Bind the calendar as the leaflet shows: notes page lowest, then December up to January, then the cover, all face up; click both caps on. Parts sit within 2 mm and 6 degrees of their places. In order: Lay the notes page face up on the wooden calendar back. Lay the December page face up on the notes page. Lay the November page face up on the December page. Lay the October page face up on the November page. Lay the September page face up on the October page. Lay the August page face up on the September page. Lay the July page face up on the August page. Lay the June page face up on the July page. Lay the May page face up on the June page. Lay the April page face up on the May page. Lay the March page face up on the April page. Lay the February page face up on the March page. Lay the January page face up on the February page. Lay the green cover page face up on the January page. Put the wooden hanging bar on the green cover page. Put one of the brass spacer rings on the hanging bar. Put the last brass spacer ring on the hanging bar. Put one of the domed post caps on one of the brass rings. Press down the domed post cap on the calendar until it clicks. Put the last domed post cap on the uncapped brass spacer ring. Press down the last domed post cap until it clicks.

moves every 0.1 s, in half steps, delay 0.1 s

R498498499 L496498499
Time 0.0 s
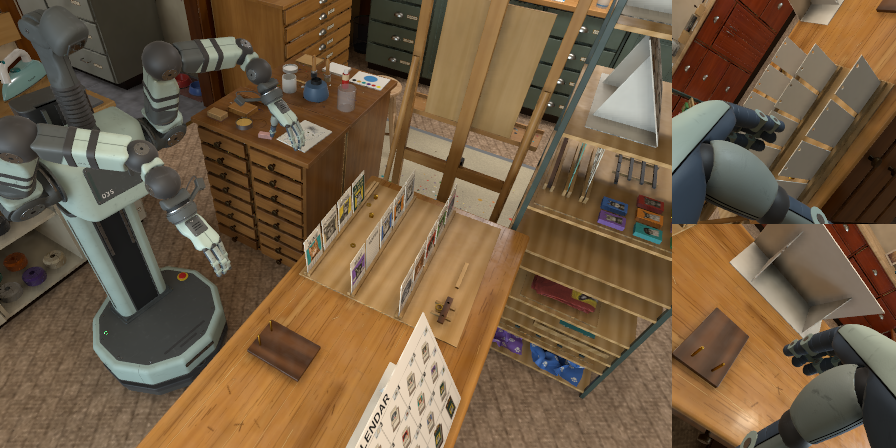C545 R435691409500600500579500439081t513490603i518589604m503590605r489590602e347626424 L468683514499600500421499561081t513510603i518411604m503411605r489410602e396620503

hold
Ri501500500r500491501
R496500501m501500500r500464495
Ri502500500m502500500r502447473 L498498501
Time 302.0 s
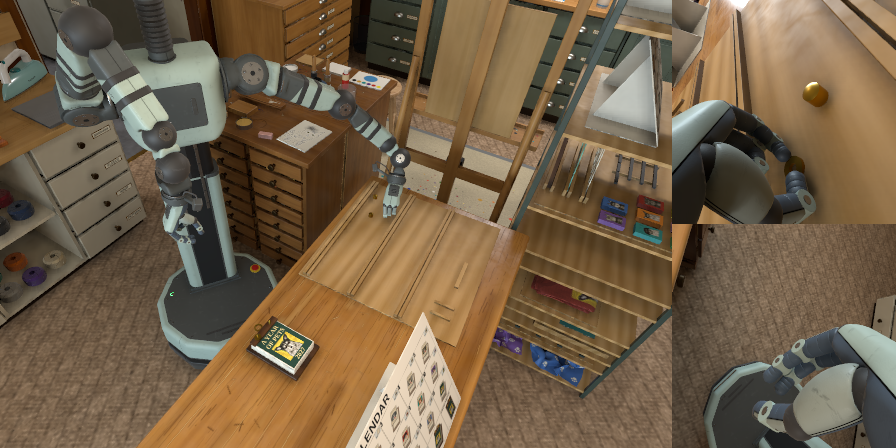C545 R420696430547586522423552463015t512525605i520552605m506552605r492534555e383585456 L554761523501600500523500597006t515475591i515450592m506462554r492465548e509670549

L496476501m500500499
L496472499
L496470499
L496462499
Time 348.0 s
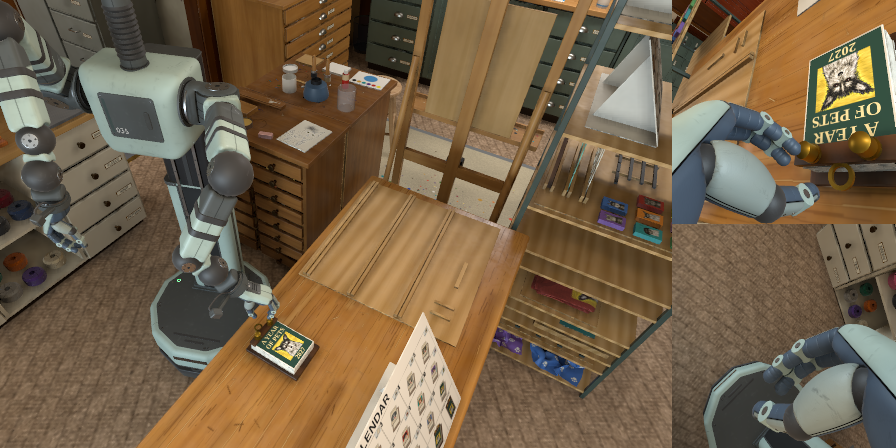C545 R354696418551585492416552513015t512525605i520552605m506552605r492534555e338585461 L461743404501600499401501486026t512480604i520443605m505441605r492466556e451638419

L501474502
L501458504i500501499e503460505
L499442504i499504499e497448505
L497432503e492436508
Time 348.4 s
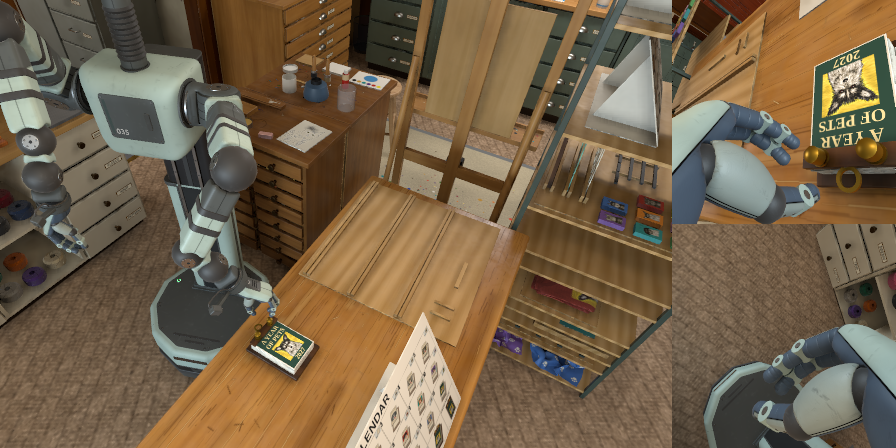C545 R355696418551586492415552513015t512525605i520552605m506552605r492534555e338585461 L461738404500600500401500486029t512481604i521437606m505441605r492466556e453632419

L497426503e491434512
L498426501e487430517
L499426502e490430522
L499436504
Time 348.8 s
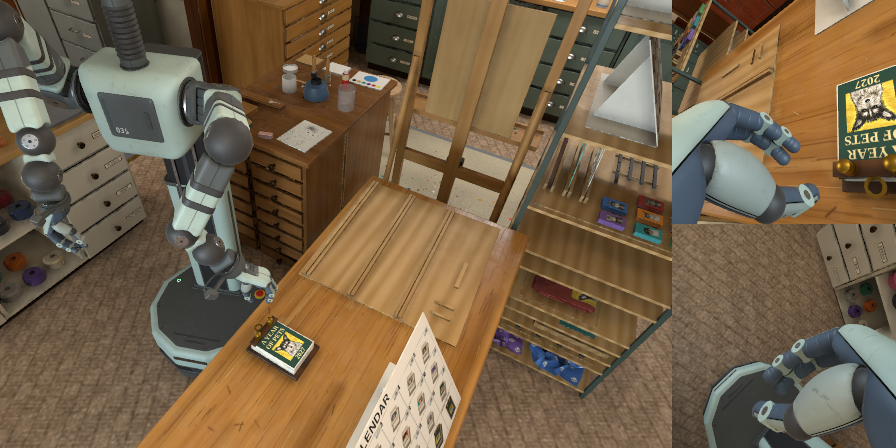C545 R355696418551586492415552513015t512525605i520552605m506552605r492534555e338585461 L461723404500600500401500486027t512480604i520440606m505441605r492466556e452618422

L499454504
L499474502
hold
hold
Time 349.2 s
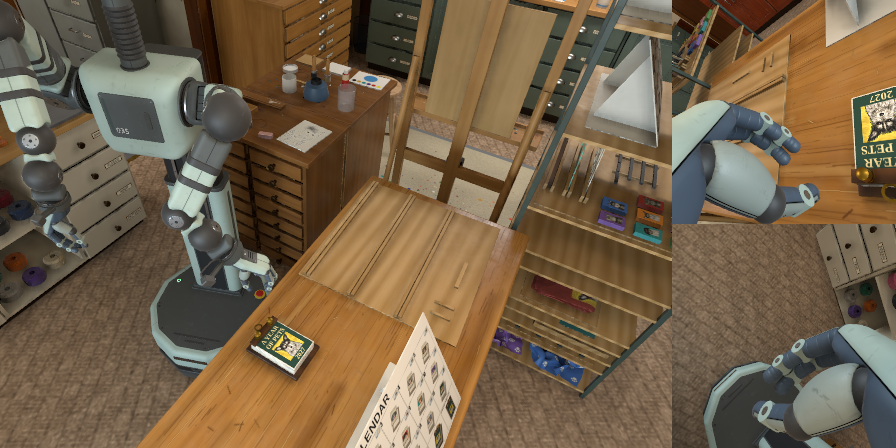C545 R355696418551586492415552513015t512525605i520552605m506552605r492534555e338585461 L461713405500600500401500486027t512480604i520440606m505441605r492466556e452609426

hold
hold
hold
hold
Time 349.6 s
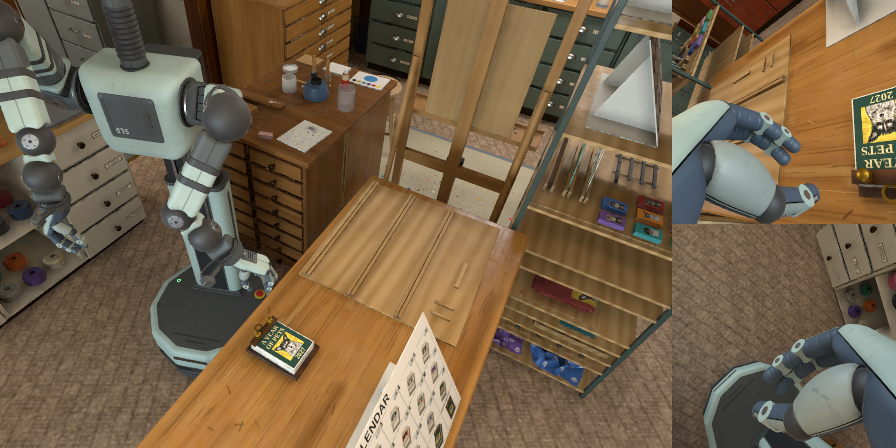C545 R355696418551586492415552513015t512525605i520552605m506552605r492534555e338585461 L461713404500600500401500486027t512480604i520440606m505441605r492466556e452609426

hold
hold
hold
hold
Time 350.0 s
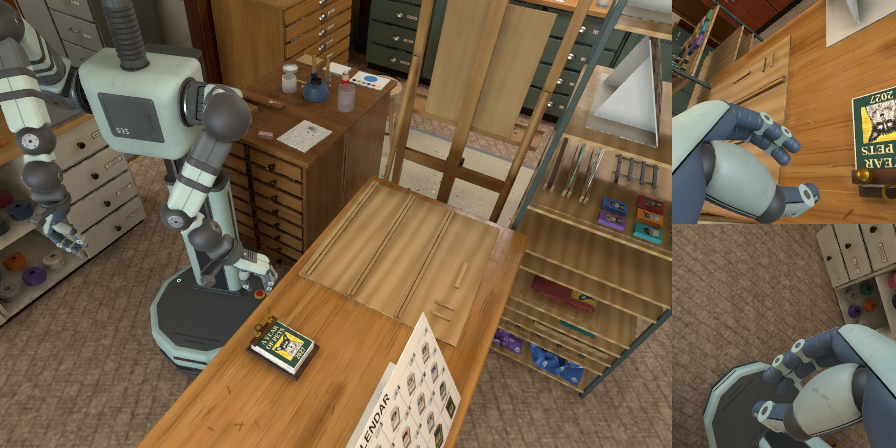C545 R355696418551586492415552513015t512525605i520552605m506552605r492534555e338585461 L461713404500600500401500486027t512480604i520440606m505441605r492466556e452609426

hold
hold
hold
hold
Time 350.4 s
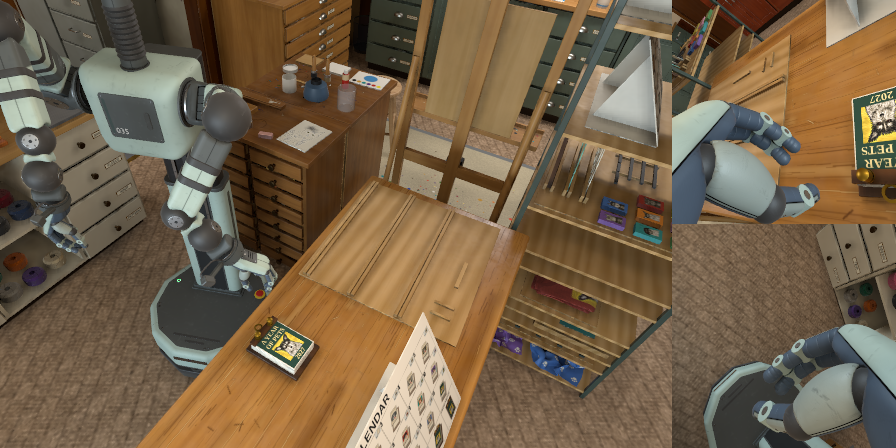C545 R355696418551586492415552513015t512525605i520552605m506552605r492534555e338585461 L461713404500600500401500486027t512480604i520440606m505441605r492466556e452609426

done
